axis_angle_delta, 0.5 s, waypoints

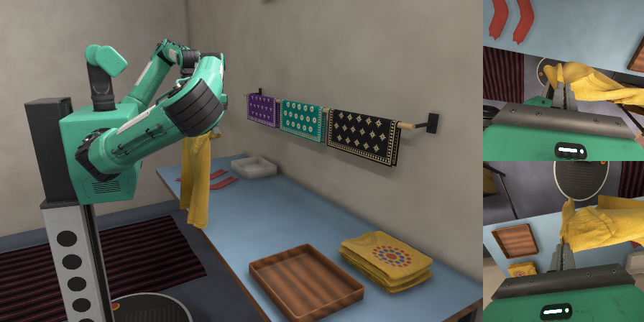R 411 -162 408, 0 1 -100, -25 97 1, 3. L 358 63 424, -1 -1 -100, 26 -97 1, 3. Base. Camera 278 -1190 637, 20 93 -31, 98 -22 -3

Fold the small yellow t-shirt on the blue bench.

right position: 3.5 0.9 -3.6; rotation: -0.21 0.90 -0.38 0.1; gripper: 0.1
left position: 3.4 1.0 -3.6; rotation: -0.59 0.69 -0.41 0.2; gripper: 0.1
base: 0.0 0.0 0.0
